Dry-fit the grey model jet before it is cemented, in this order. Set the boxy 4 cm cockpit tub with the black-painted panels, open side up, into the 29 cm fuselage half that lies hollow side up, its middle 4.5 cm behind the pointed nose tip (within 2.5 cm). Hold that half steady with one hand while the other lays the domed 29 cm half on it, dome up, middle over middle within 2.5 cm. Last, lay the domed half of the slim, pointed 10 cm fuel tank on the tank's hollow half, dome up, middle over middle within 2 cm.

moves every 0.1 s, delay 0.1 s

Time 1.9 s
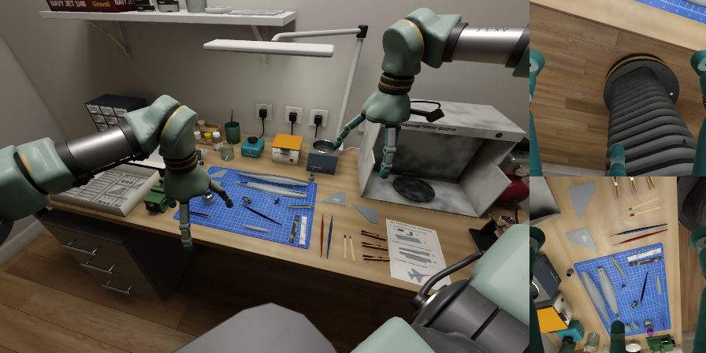C540 R565576370500600500415500448142t500418647i571541647m429541647e610515316 L461603340500600500585500552142t500582647i571459647m429459647e414547287

R500498498 L500499498
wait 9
R500501498 L499501499
R500507498e498508503 L499506499e502509501
R500516498e498517503 L499515499e502517501
R500525499e498525503 L500525498e502526501
R499529499e499529503 L500530498e502530501
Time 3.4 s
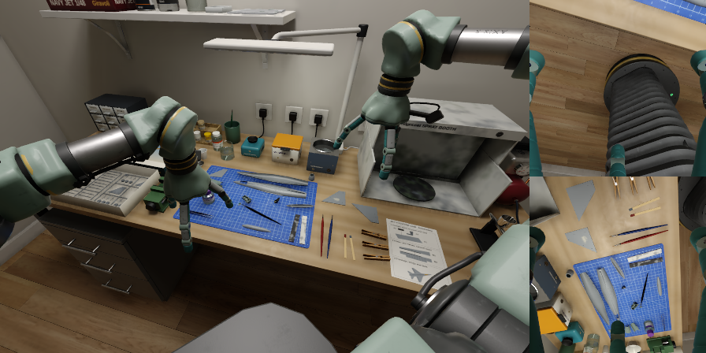C540 R565579370500600500415500448142t500418647i571541647m429541647e611519316 L461605340500600500585500552142t500582647i571459647m429459647e414551287

R499528499e499528503 L500528498e502529501
R499525498e499526502 L500525499e502527501
R500523498e498525502 L499523499e502526501
R500523498e498525502 L499524498e502526501
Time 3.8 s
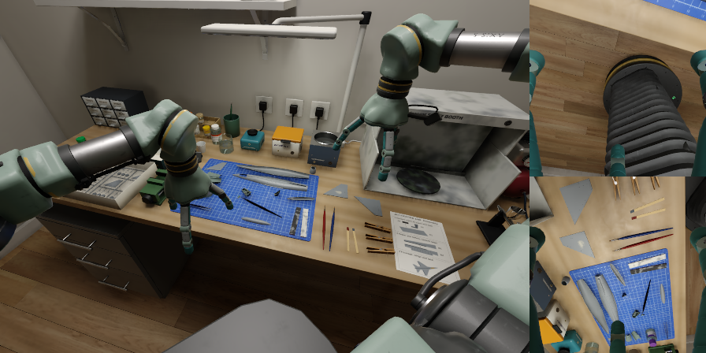C539 R563578366500600500413500451142t500418647i571541647m429541647e607516310 L458604339500600500587500549142t500582647i571459647m429459647e409548289

R500522498e498525502 L500523498e502525501
R500523498e498525502 L500523498e502525501
R500520499e498524501 L500520499e502523501
R500514498e497518501 L500514499e502519501
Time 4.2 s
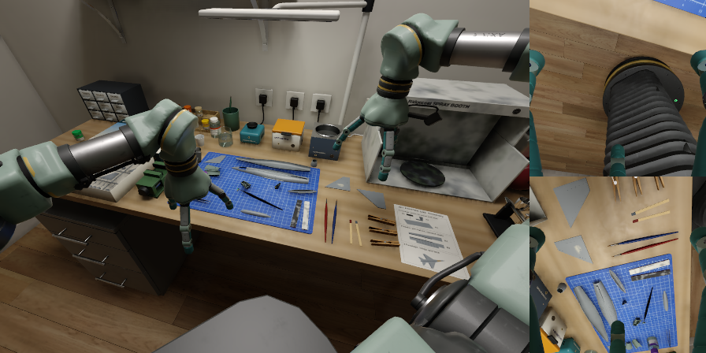C540 R565581366500600500413500450142t500418647i571541647m429541647e609519310 L460607338500600500587500550142t500582647i571459647m429459647e411551287

hold
hold
hold
hold
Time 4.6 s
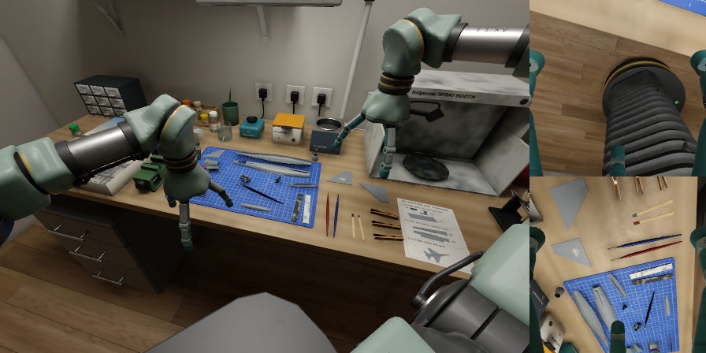C540 R565576365500600500413500450142t500418647i571541647m429541647e608515309 L459603338500600500587500550142t500582647i571459647m429459647e411547286

hold
hold
R500499499
R502499499500501500500
R505499498500502501500
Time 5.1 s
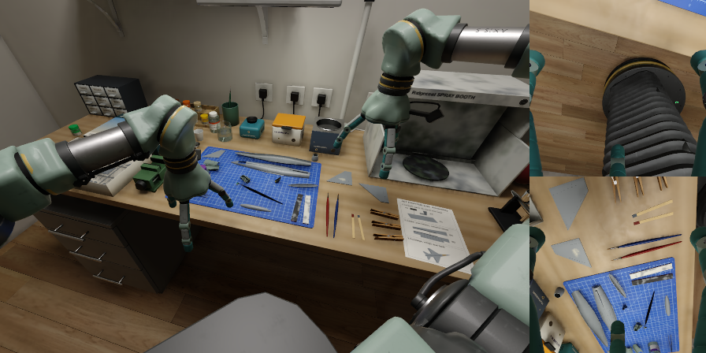C540 R565576366500600500413500450142t500418647i571541647m429541647e608515310 L459603338500600500587500550142t500582647i571459647m429459647e411548286

R508500498501504502500
R511501497501505503500
R513503497501506503500
R515504497500507504500
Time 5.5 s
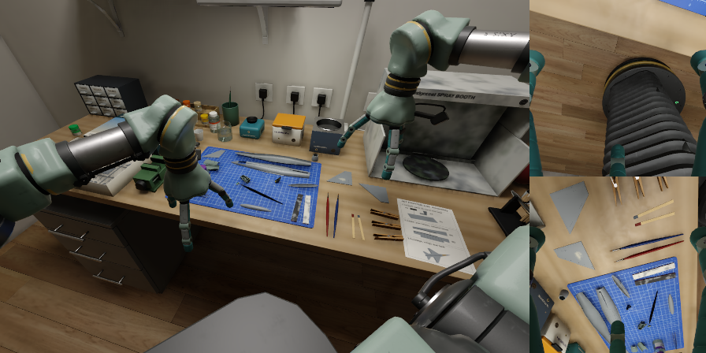C540 R568577365498600501411498454142t500418647i571541647m429541647e610517308 L459603338500600500587500550142t500582647i571459647m429459647e411548287

R516506497499508505500
R516508497499508505500
R515511496499509506500
R513513496499509506500
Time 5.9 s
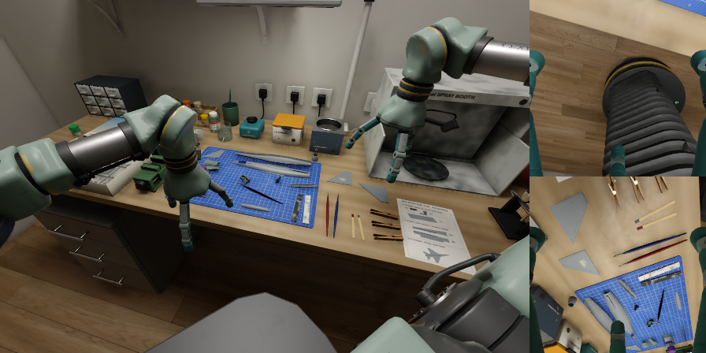C540 R573579365492600500408493462142t500418647i571541647m429541647e615523306 L459603338500600500587500550142t500582647i571459647m429459647e411548287

R511515497498509507500
R507517498498508508500e511532498
R502519498497507508500e509537501
R497521499497507508500e506539505
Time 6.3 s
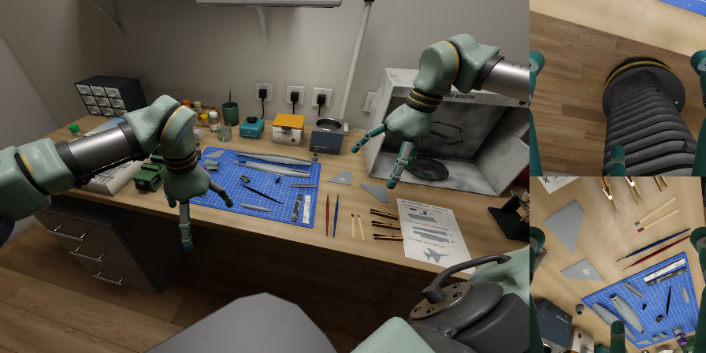C540 R576585365483599500405484472142t500418647i571541647m429541647e620532303 L459603338500600500587500550142t500582647i571459647m429459647e411548287

R491521500497506508500e503538507
R485520502497504508500e499538512
R479519504497503508500e496538516
R473517505496501507500
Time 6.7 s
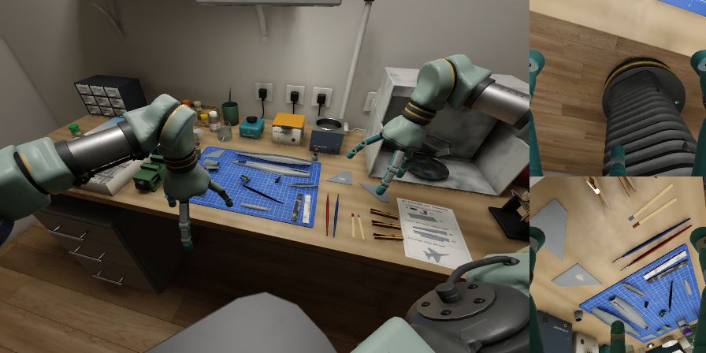C540 R574592364473596497406473479142t500418647i571541647m429541647e623544303 L461603336500600500587500550142t500582647i571459647m429459647e413548285

R468515507497500507500e487536523
R463511508497499506500e482531526 Le502500500
R460506509498498504500e479525528
R458502509499497502500e476518530
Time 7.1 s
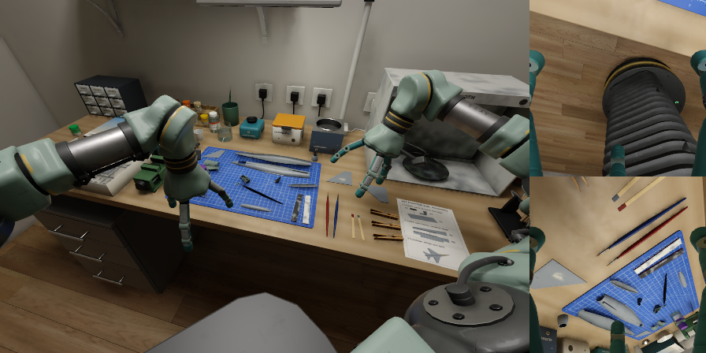C540 R562598368466594493408465480142t500418647i571541647m429541647e618555311 L459603338500600500587500550142t500582647i571459647m429459647e411548286

R459499509499497500500e473513531
R464498509499498497500e472507530
R469496508499499494500e471503529
R473494508500499491500e471496528
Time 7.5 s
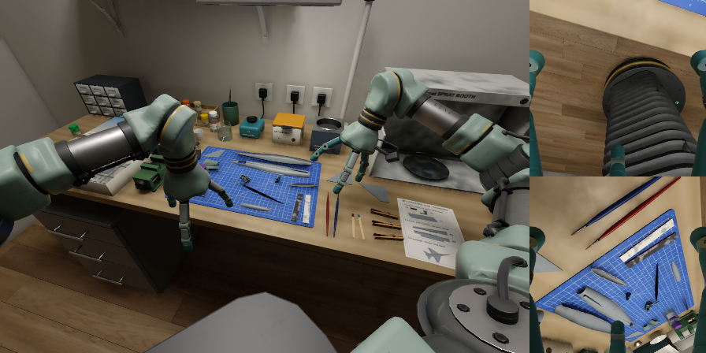C540 R551598370467594491409465478142t500418647i571541647m429541647e612560319 L461603336500600500587500550142t500582647i571459647m429459647e413548285

R475491508501500490500e471493526
R477487508502500490500e472489524
R479485508502501490500e473486522
R483484507503501489500e475484519
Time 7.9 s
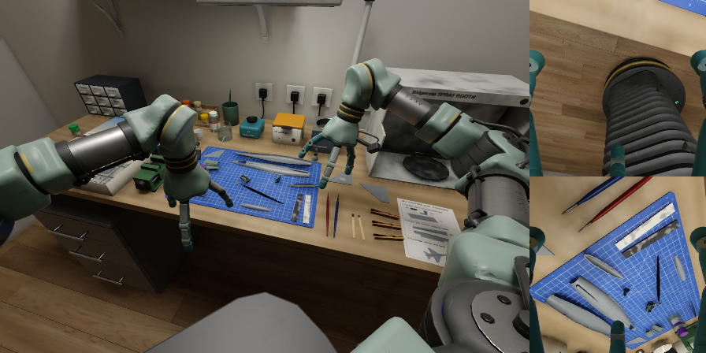C540 R543596373477597491406476478142t500418647i571541647m429541647e603559328 L461603336500600500587500550142t500582647i571459647m429459647e413548285

R486484507503502489500e476483516 Le502501501
R490483506504503490500e480483513
R492484506504503490500e480484512
R494484505504503491500e485485508
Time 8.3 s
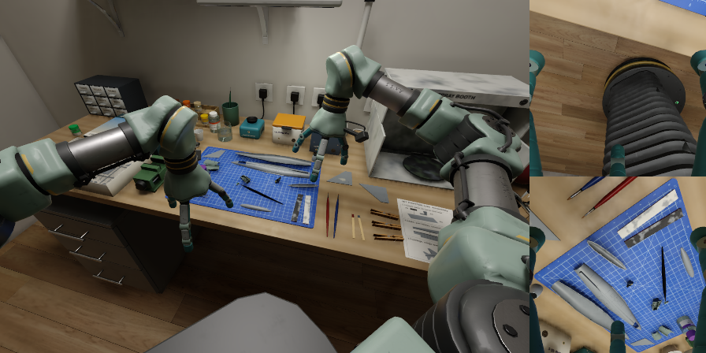C540 R536591378489599495403489480142t500418647i571541647m429541647e593553335 L459603338500600500587500550142t500582647i571459647m429459647e411548286

R495486504503503492500
R497488503503503494500
R498490502502502496500
R499493500502502497500
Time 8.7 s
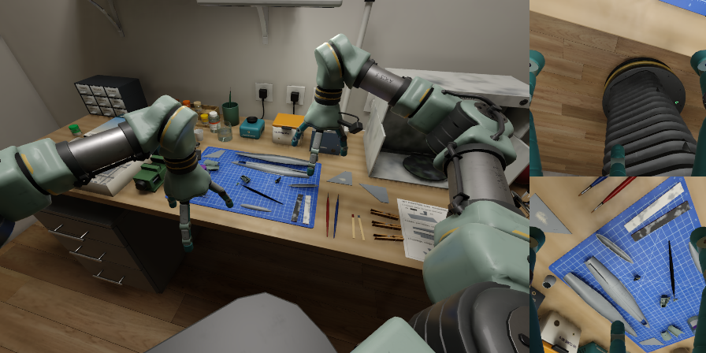C540 R535587380498600499402498483142t500418647i571541647m429541647e589548337 L460603338500600500587500550142t500582647i571459647m429459647e411548286

hold
hold
R499498499
hold
hold
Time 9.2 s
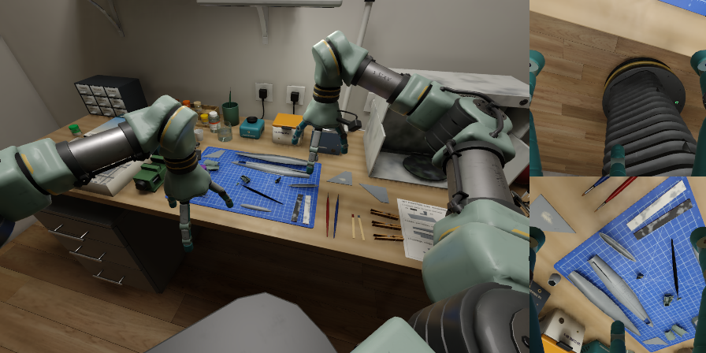C540 R535586380500600500401500484142t500418647i571541647m429541647e588547338 L460603338500600500587500550142t500582647i571459647m429459647e411548286

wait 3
R500497497
R499497497
hold
hold
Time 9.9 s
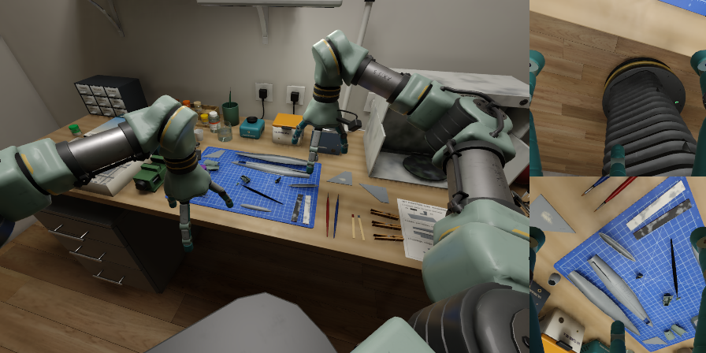C540 R535585380500600500401500484142t500418647i571541647m429541647e588546338 L460603338500600500587500550142t500582647i571459647m429459647e411548286

hold
R500500502t500503500i497498500m503498500 L498499498499497498500t500497500i497502500m503502500
R500503506t500512500i490494500m510494500 L497499497497494496500t500488500i490506500m510506500
R499505509i490494500m510494500 L494499497495489494500t500488500i490506500m510506500
R498506510t500510499i491495499m509495499 L493499497493486493500t500490500i490505500m510505500
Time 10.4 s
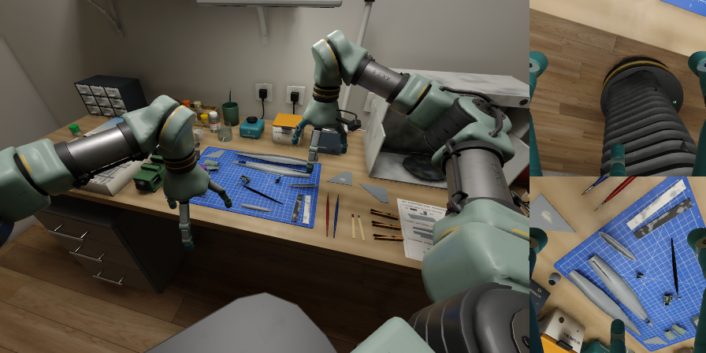C540 R535586381500600500401500484138t500423647i567538647m433538647e587547338 L459603337502600499585499552138t500578647i567461647m433461647e411548286

R499506510t500507499i491495499m509495499 L492498497492484492500t500493500i490505500m510505500
R499506510t500506500i490495500m510495500 L492498496491484491500t500495500i490506500m510506500
R499505510t500505500i489494500m511494500 L492498496491484490500t500495500i491506500m509506500
R499505511t500506500i489494500m511494500 L492499495491484490500t500494500i491506500m509506500
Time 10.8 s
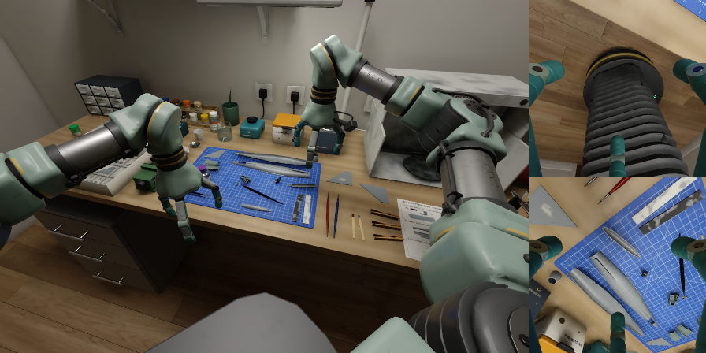C540 R535588384500600500401500484111t500435646i554531646m446531646e586547339 L457603337511599491575497566110t500565647i554469647m446469647e409551285

R499505511t500507500i490494500m510494500 L492499495491483491500t500493500i490506500m510506500
R499506510t500508500i490494499m510494499 L492499495491483491500t500492500i490506500m510506500
R499506510t500509500i496497500m504497500 L492499496491483491500t500491500i490506500m510506500
R499506510t500509500i496497499m504497499 L492499496492484491500t500491500i490506500m510506500
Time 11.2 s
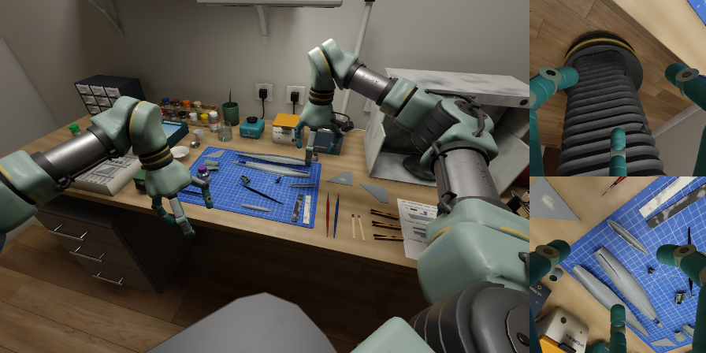C540 R535591388500600500401500484087t500443646i542524646m458524646e583548340 L455603335525596484560498580088t500557647i543476647m457476647e406554284

R498505510t500509500i497498498m503498498 L492499495492484491500t500492500i495502500m505502500
R498505510t500504500i497498500m503498500 L492499495492484491500t500491500i495502500m505502500
R499505511t500507500i488493497m512493497 L492499495491484491500t500488500
R499506511t500503500i499500499m501500499 L492499495491483491500t500497499i494504498m506504498
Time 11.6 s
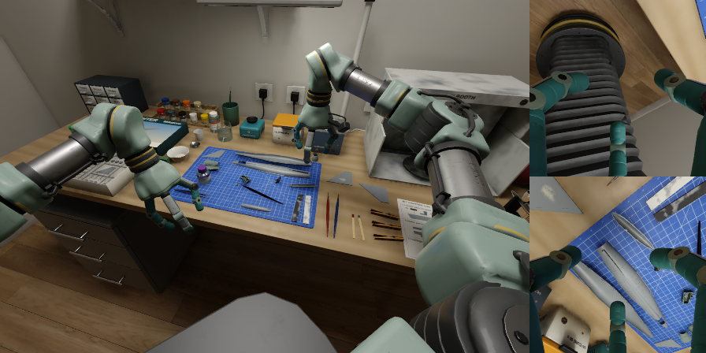C540 R534593392500600500401500484073t500453646i537521645m463521645e581549341 L453603334538590481544501590068t500547647i534480647m465480647e402559281

R499506511t500506499i493496498m507496498 L492499495491483491500t500488497i482511494m518511494
R499506510t500502498i505503501m495503501 L493499495491483491500t500496499i496503499m504503499
R499505510 L492499495491484491500t500486498i489506497m511506497
R499505510 L492499495491484490500t500502501i510494503m490494503
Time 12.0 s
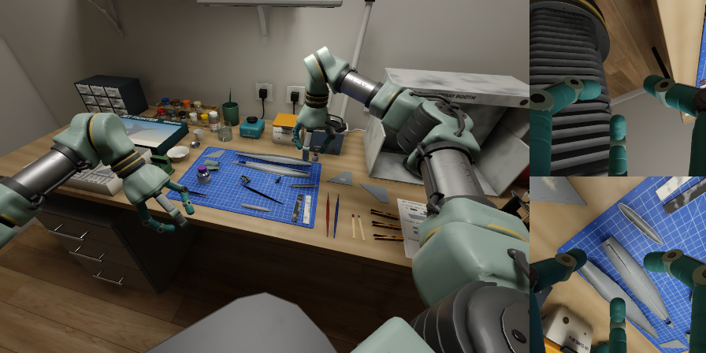C540 R534596397500600500401500484061t500459646i532518644m468518644e578550343 L451603333551584480526507596042t500535645i522487644m478487644e398564278

R499505510 L492499495492484490500
R499506510 L492500495492483491500e491524489
R499506510 L493500495492483491500
R499506510 L493500495491483491500
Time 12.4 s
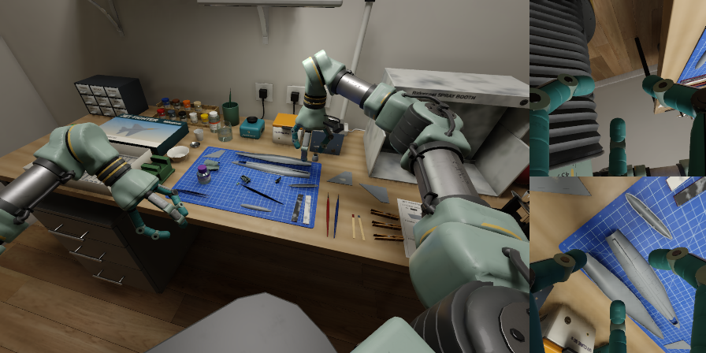C540 R534598401500600500401500484068t500458645i536521645m464521645e575551344 L448602332564575483508515599055t500536646i531482646m469482646e394570274

R499506510 L492499495491484491500
R499506510t500503496i497498495m503498495 L492499494491484491500
R498508511t500503499i496498499m504498499 L493499494491484491500
R498509513t500513497i485491496m515491496 L493499494492483490500
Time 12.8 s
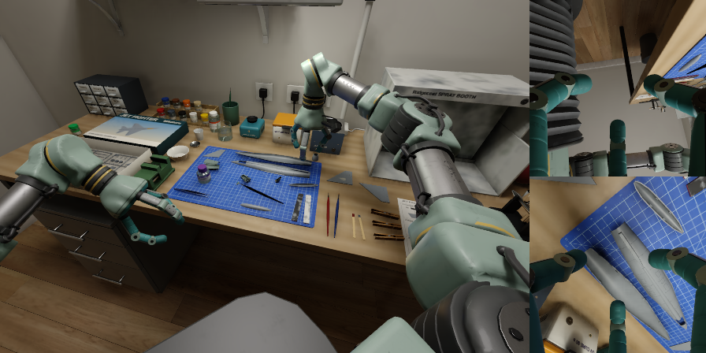C540 R536601403500600500401500484066t500459644i535520644m465520644e573552344 L448603330574567489491525596058t500537646i532481647m468481647e393578268

R498515520t500503498i499499500m501499500 L493499494492484490500
R497520527t500509496i490494495m510494495 L492500495492484491500
R497521527t500494498i506504498m494504498 L494499495493487492500
R498518522t500501499i498499499m502499499 L495499496494490494500
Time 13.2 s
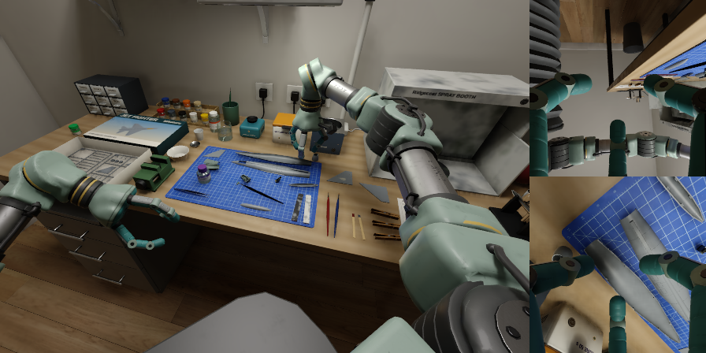C540 R535606410500600500401500484048t500467640i528516641m472516641e565553346 L446602329582557498477536590058t500537646i532481647m468481647e390586262

R499511512t500494501i507504501m493504501
Ri505503500m495503500
Rt500496500 L500498498500499500500
L500499498
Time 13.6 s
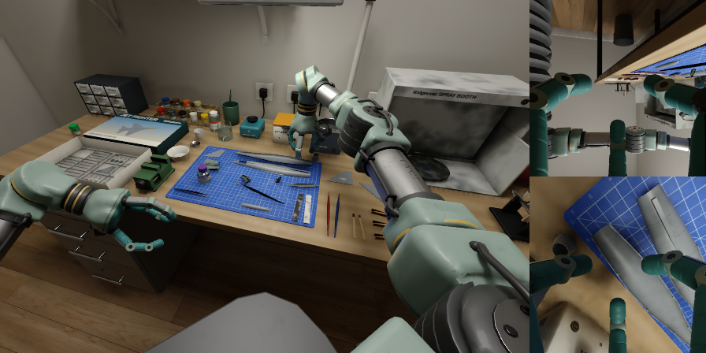C540 R535611416500600500401500484056t500464640i531518640m469518640e553555347 L445602328585553502471542586058t500537646i532481647m468481647e389590259

hold
R500498497
hold
hold
R501498495 L500498498
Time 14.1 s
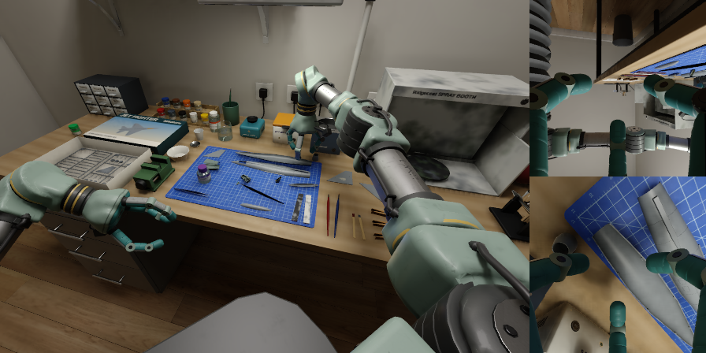C540 R535611416500600500401500484061t500462640i533519640m467519640e553555348 L445602328585553503470542586058t500537646i532481647m468481647e389590258

L500498497
hold
hold
hold
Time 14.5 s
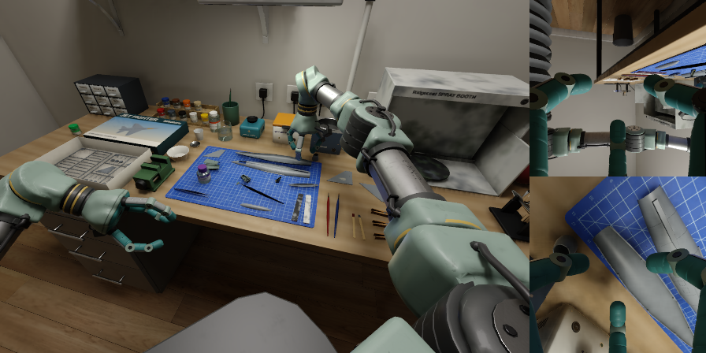C540 R535611416500600500401500484061t500462640i533519640m467519640e554555347 L445602328584553503470542586058t500537646i532481647m468481647e388590258

R499503497
R500508497
R500512497
R500514497
R500513497
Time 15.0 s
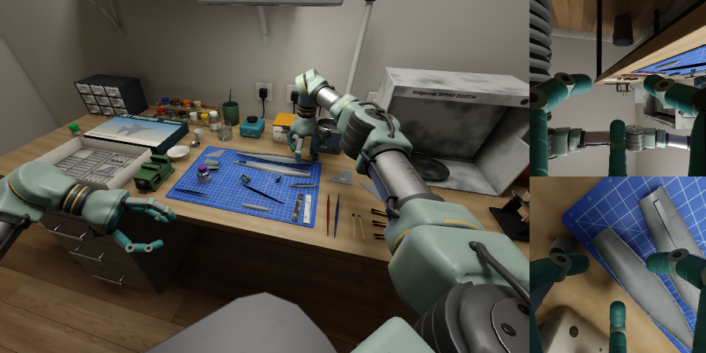C540 R535614416500600500401500484061t500462640i533519640m467519640e554556347 L445602328585553503470542586058t500537646i532481647m468481647e389590258

R499512497t500502498i498499497m502499497
R500508497t500503499i497498499m503498499
R500506497t500503499i497498500m503498500
R500503497t500503496i497499496m503499496
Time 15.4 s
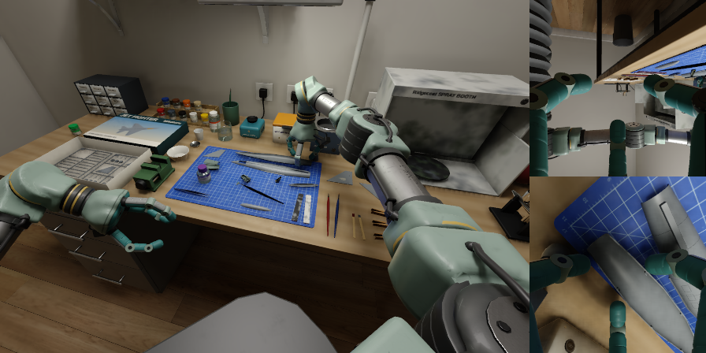C540 R535618416500600500401500484057t500463638i532518638m468518638e554559347 L445602328585553503470542586058t500537646i532481647m468481647e388590258

R500502497t500502499i498499499m502499499
Rt500500501i499499499m501499499
R499500497t500500499i498499497m502499497
Rt500503497i501500500m499500500
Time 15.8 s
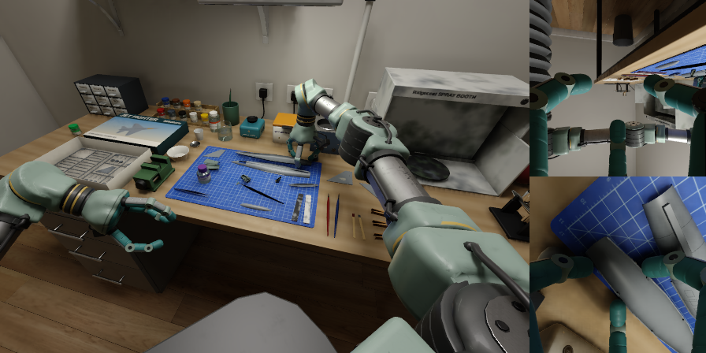C540 R535620416500600500401500484052t500466637i529517637m471517637e554560347 L445602328585553503470542586058t500537646i532481647m468481647e388590258

Rt500501499i499499499m501499499
hold
Ri498499498m502499498
hold
